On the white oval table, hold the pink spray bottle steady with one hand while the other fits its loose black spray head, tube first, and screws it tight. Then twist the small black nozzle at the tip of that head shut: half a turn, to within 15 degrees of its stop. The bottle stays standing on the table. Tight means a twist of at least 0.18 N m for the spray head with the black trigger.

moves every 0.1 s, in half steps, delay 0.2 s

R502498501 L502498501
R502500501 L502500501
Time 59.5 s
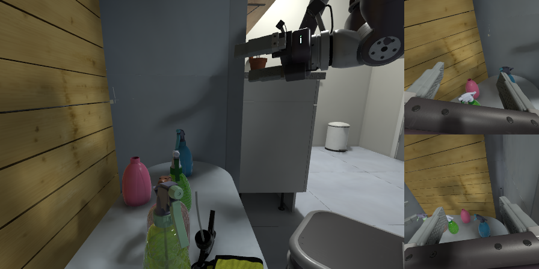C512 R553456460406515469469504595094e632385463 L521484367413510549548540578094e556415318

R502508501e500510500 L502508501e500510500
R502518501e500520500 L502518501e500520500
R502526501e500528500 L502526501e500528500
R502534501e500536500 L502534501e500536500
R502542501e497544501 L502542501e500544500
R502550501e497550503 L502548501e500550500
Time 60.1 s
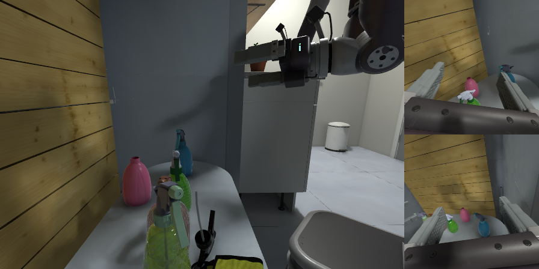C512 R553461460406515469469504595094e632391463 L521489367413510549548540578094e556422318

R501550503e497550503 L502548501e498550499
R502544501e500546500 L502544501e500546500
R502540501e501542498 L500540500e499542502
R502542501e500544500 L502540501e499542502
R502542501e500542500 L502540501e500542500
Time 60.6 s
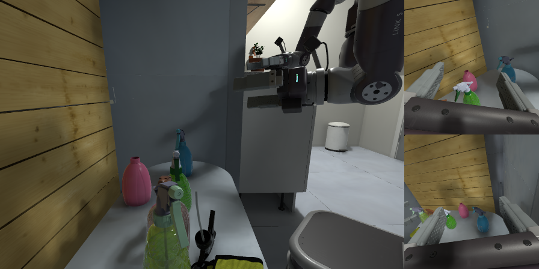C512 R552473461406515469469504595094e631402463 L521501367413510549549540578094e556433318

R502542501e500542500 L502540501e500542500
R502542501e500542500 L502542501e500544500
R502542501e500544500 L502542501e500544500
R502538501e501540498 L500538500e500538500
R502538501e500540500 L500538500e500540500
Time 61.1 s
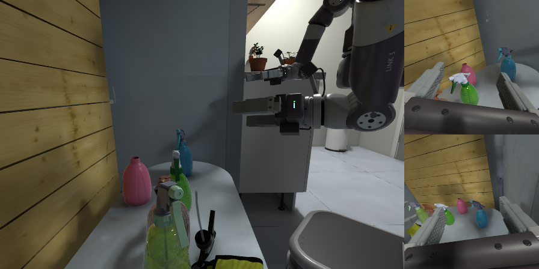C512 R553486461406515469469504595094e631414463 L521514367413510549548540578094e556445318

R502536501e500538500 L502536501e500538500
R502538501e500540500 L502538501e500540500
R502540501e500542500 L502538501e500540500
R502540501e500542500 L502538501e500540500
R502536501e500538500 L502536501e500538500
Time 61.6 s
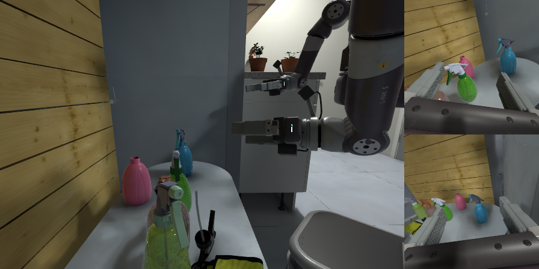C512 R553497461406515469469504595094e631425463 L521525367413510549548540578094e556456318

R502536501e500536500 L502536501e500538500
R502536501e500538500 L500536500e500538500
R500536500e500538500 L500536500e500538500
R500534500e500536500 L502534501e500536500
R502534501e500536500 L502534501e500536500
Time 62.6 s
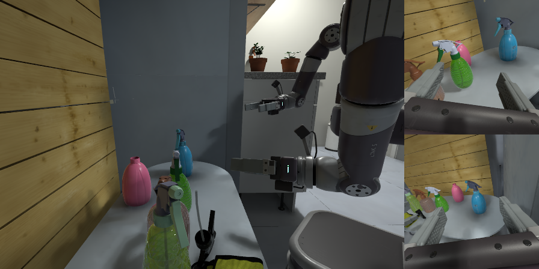C512 R553517460406515469469504595094e631446463 L521545367413510549548540578094e556476318

Re499502502 Le500502500
hold
hold
L489498511486506499466
L474496522470514494500
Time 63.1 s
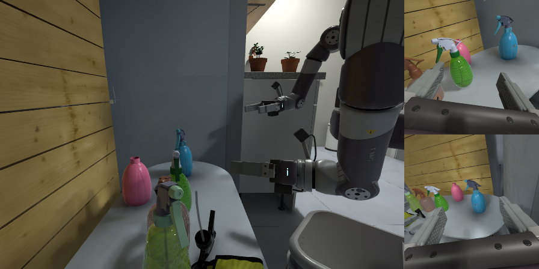C512 R553518461406515469469504595094e632447463 L521546367413510549548540578094e556477318

L460496531458518492500
L451496536447520492500
L447492541441522491500
L447490541441522491500
L448488539440520493500
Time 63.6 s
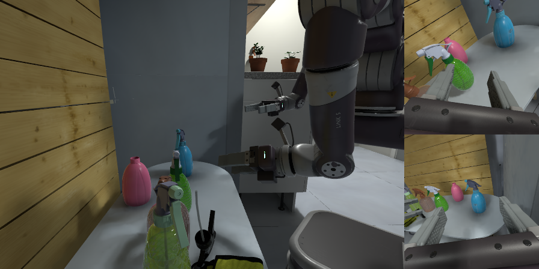C512 R553518460406515469469504595094e632447463 L513546373421530553559558556060e546462332

L449486536439518495500
L447482537438516494500
L445480536439514495500
L442476537438516493500
L441474535440518489500
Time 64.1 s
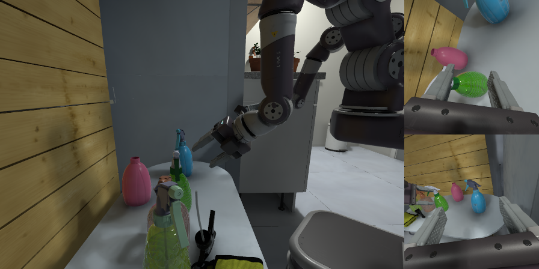C512 R552518461406515469469504595094e632447463 L497542384432562539569572505060e544438362

L443470535447524483500
L443468535451530478500
L445470525455536478500
L449474514460540477500
L447480498457540485500
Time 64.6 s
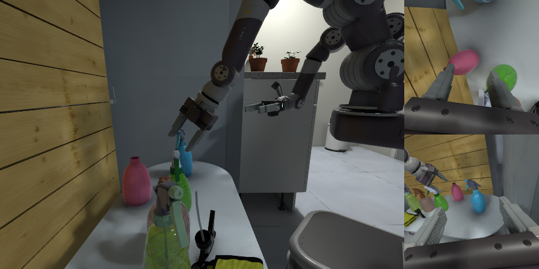C512 R553518461406515469469504595094e632447463 L478534396449585511571549449060e548430382

L447488487451538493500
L449494482449532503500
L454500481452528511500
L461506484462524515500
L472510489473518513500
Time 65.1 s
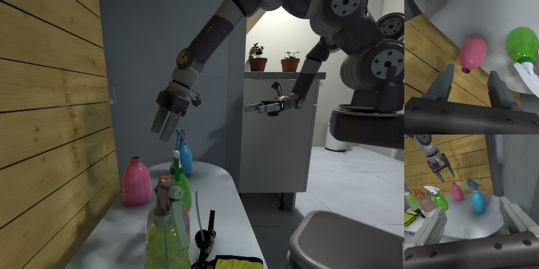C512 R552518461406515469469504595094e632447463 L465531395457590490552515416060e542436387

L488506493486508509500
hold
hold
L503498499500500500500
hold
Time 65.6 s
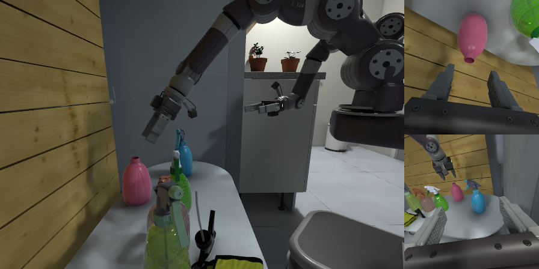C512 R552518461406515469469504595094e632447463 L458532393448582477540500408060e540441390

hold
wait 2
L504498500
L504496500
hold
hold
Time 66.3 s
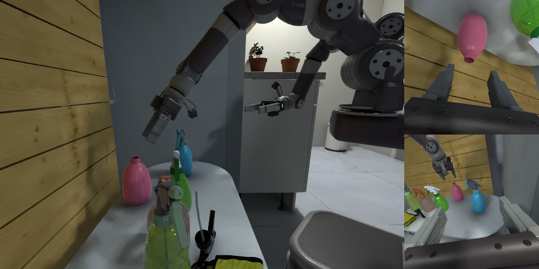C512 R553518461406515469469504595094e632447463 L459533393448582477540500408060e540441390

hold
L490512498
L479528498
L474536496
L473536493
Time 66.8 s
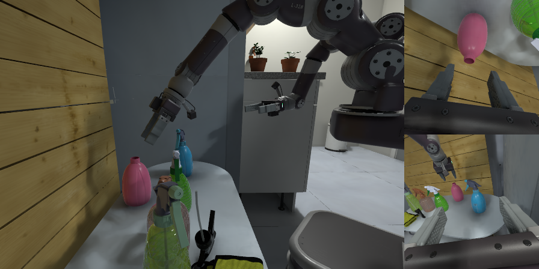C512 R553518461406515469469504595094e632447463 L457535393448582477540500408060e539442390

L476536490
L477536488
L478532491
L481528493
L490516494
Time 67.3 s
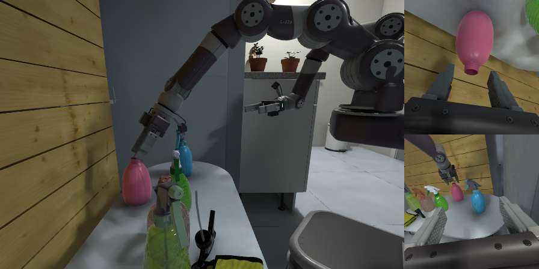C512 R553518461406515469469504595094e632447463 L449545391448582477540500408060e532454390

hold
hold
hold
L502498501500500500493
hold
L502496501500500500493
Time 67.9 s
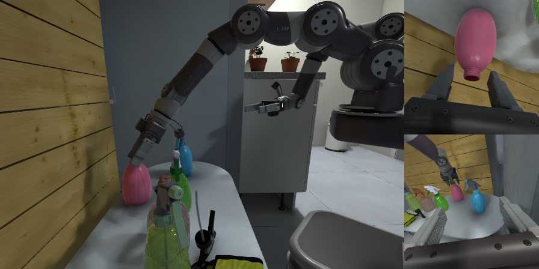C512 R553518461406515469469504595094e632447463 L447549390448582477540500408060e530458389

hold
L502498501500500500493
hold
L503496499500500500493
L503496499
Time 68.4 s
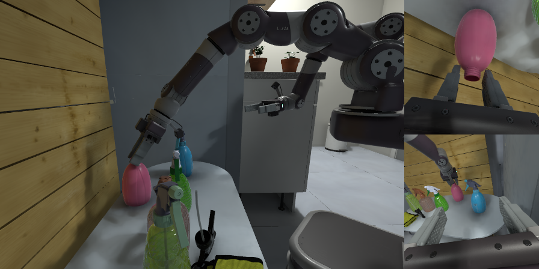C512 R553518461406515469469504595094e632447463 L447549390448582477540500408040e530458389

L502498501499500502493
hold
L503502499500500500493
hold
L504502500
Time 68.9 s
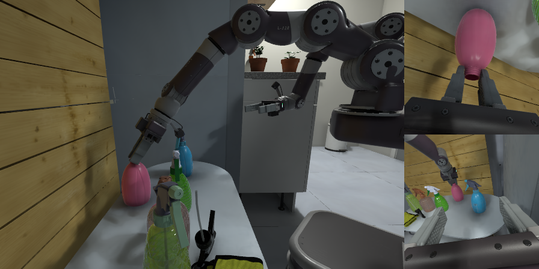C512 R553518461406515469469504595094e632447463 L447548390447582477540500408027e530458389

L523498507500504500500
L546494519499506497500
L563496525499508497500
L569496527500508500500
L573496527500508500500
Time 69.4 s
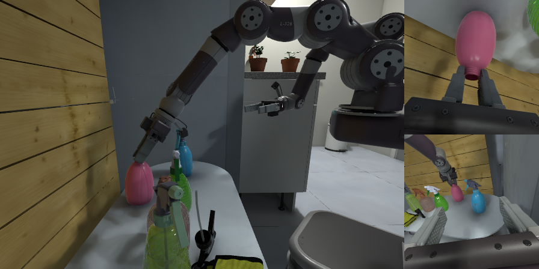C512 R552518461406515469469504595094e632447463 L452548392447582478538500407026e533455390

L573496527501510498500
L572494525501510498500
L575492523498508499500
L575492523499508502500
L574494521500510500500
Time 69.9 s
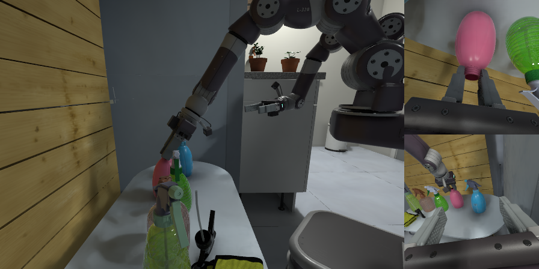C512 R552518461406515469469504595094e632447463 L471548399446582484529500404026e544447393

L572494518500510500500
L575494517500508500500
L575494517500508500500
L573496516499510502500
L561498514499508502500
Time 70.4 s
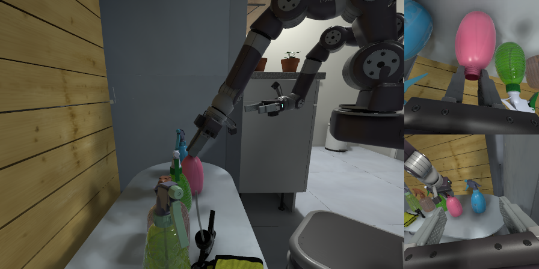C512 R552518461406515469469504595094e632447463 L491548405444582488521500402026e558443393

L548502510500506500500
L526502506
L510498502
L502498501
hold
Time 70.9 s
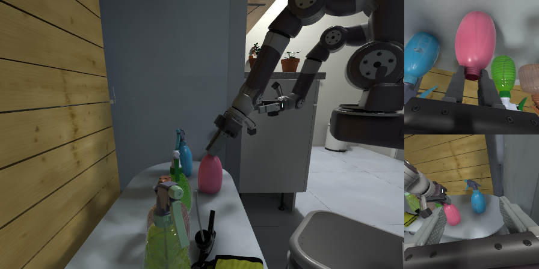C512 R553518461406515469469504595094e632447463 L506548408443582492515500401026e569442393

L500500500500500500522
hold
hold
hold
hold
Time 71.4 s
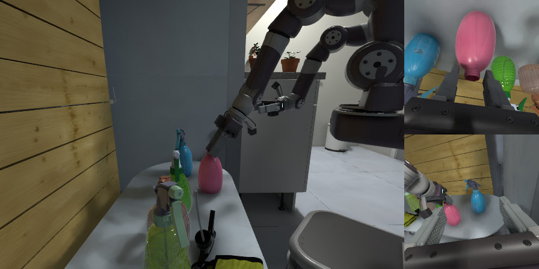C512 R553518461406515469469504595094e632447463 L506549408444582491515500401048e568442393

hold
hold
hold
hold
R498504495500498500500 L506492500
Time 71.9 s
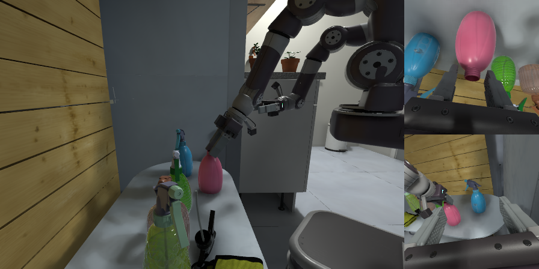C512 R553518461406515469469504595094e632447463 L506549408444582492515500401048e568442393

R488518482500492500500 L521472502
R474532468501486498500 L531454497498496495500
R462546455501482498500 L535452477496484479500e513448490
R455558445503478499500e473530498 L533466455498474462500e494452483
R450562441503476497500 L527494433513476456500
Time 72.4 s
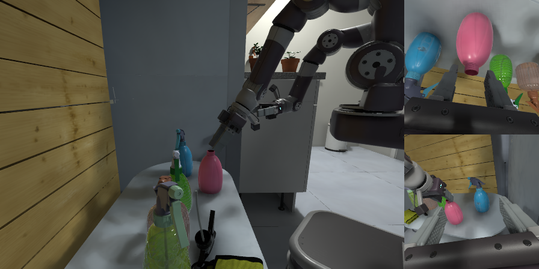C512 R548523456409516462462504592094e625454463 L511542407447584489518498402048e572434391

R449566439503476499500e439566495 L516518416528480462500e465476480
R452566438502478501500 L503536406532484480500
R457558442502480501500 L498540409525490501500e450506441
R462550450502484501500 L498536419512492513500
R470542458502488501500 L498530435503494519500
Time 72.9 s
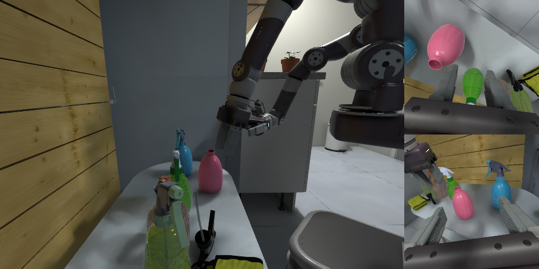C512 R536539441419517445444503583094e613469461 L514543389474596497534507406048e563428381

R475536464502490501500 L500524442499496519500
R480528470502492501500 L501520453498496516500
R485518479502494501500 L501514466497498514500e531532487
R487512484502496501500 L501510470496498511500e504514489
R487512484502496501500 L499510465495498513500e493508486
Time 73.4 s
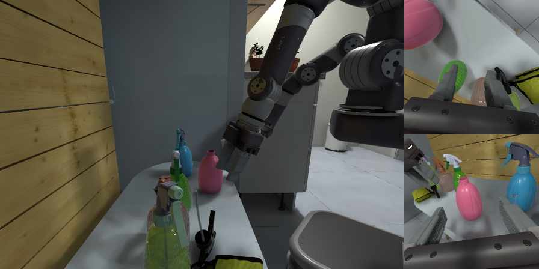C512 R526552429427517434434501575094e604484457 L513553370459591501537518409048e571440370

R488512482500496500500e495508496 L500510463495498513500e495512485
R490512483500496500500 L501510466496498511500
R488512482501496503500 L502510462496498516500e489512478
R481514477501496503500 L503520434495498528500
R478514474500494500500 L507528406494496543500e468552425
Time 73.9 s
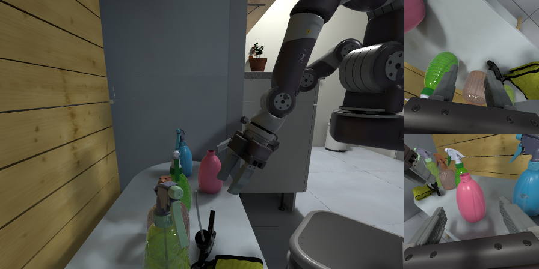C512 R523555425429518432431501572094e602488455 L513556362450587497537518409048e570443367

R487506484 L510524400494496553500
R498500495 L512516410493496555500e487588392
L513506441494498547500
L511502468497500535500e502562436
L507498488
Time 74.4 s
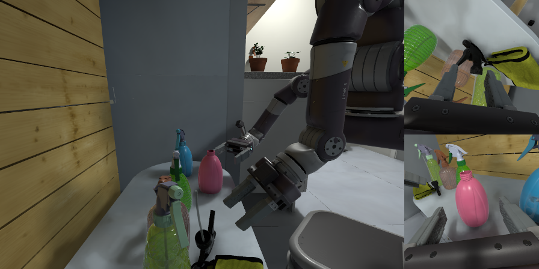C512 R519558420431518429428500570094e600493453 L514562339421561492530527409048e565458346

hold
L502498501499500502500
hold
hold
hold
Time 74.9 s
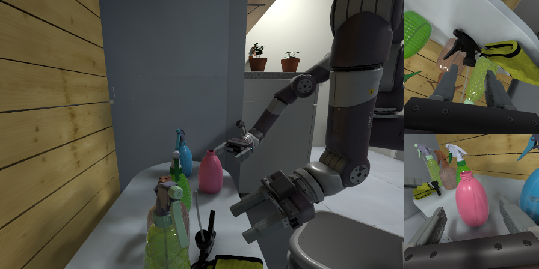C512 R519558420431518429428500570094e600493453 L516562335413548491526530408048e565466338

hold
hold
R502496501 L499498502
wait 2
R499500497 L498498499500498500493
R488502482 L483504500
R475506466 L468510500500500500495
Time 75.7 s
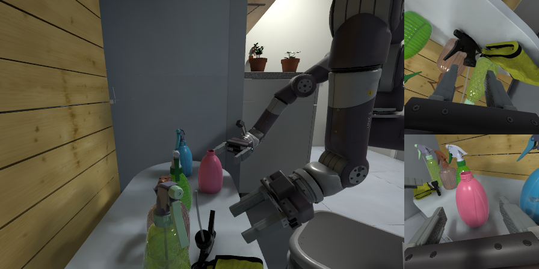C512 R519558420431518429428500570094e600493453 L515562335413548491526530408048e565466338

R467510459 L460514499
R465508458 L458516498
R466508461 L460516497
R464508460 L460518497
R465508462 L463518496
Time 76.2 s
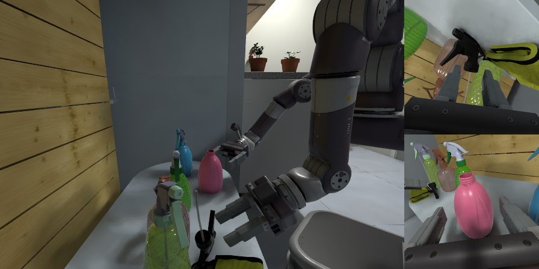C512 R512560411432518429428500570094e597499448 L506566335413548491526530408039e559469341

R470506467 L469516496
R484502481499502502500 L486506499e479512494
L498498499e486502492
Le497502497
hold
